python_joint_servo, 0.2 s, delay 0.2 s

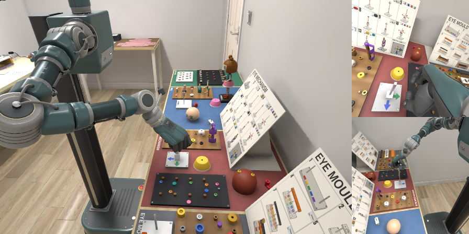R joints 6 76 -34 130 -150 58 -96, 412 -246 109, 0 25 -97, 94 -33 -8, 11, tips 18 29 106, 18 66 108, 6 43 74, -10 40 66, -21 39 60. Torso joints 754. Base. Camera 473 -872 615, -8 85 -52, 100 8 -4
arm.servo_j([0.097, 1.322, -0.592, 2.278, -2.615, 1.018, -1.675])
arm.gripper.move(0.011)
arm.move_thumb(0.018, 0.029, 0.106)
arm.move_index(0.018, 0.066, 0.108)
arm.move_middle(0.006, 0.043, 0.074)
arm.move_ring(-0.010, 0.040, 0.066)
arm.move_little(-0.021, 0.039, 0.060)
torso.move(0.754)
base.move(0.000, 0.000, 0.000)

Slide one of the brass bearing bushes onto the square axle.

arm.servo_j([0.319, 1.146, -0.590, 2.300, -2.500, 1.537, -1.589])
arm.gripper.move(0.010)
arm.move_index(0.017, 0.065, 0.107)
